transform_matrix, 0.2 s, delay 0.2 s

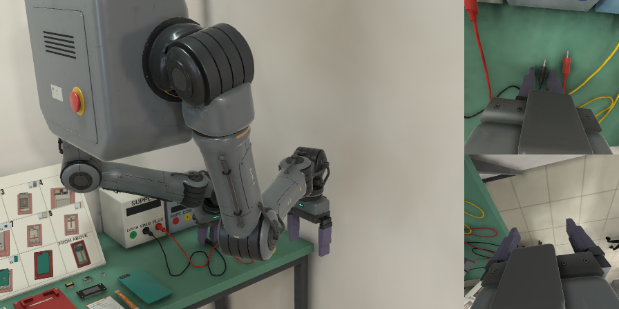R 463 -22 114, 0 0 -100, 0 -100 0, 94. L 396 326 19, 5 37 -93, 99 -13 0, 28. Base. Camera -435 -935 764, 57 76 -31, 80 -60 -4
right matrix: 1.000 0.000 0.000 0.463 0.000 -1.000 0.000 -0.022 0.000 0.000 -1.000 0.114; gripper: 0.094
left matrix: 0.126 0.991 0.046 0.396 0.919 -0.134 0.370 0.326 0.373 -0.005 -0.928 0.019; gripper: 0.028
base: 0.000 0.000 0.000

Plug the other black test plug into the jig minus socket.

left matrix: 0.126 0.991 0.048 0.396 0.919 -0.135 0.370 0.325 0.373 -0.002 -0.928 0.016; gripper: 0.000
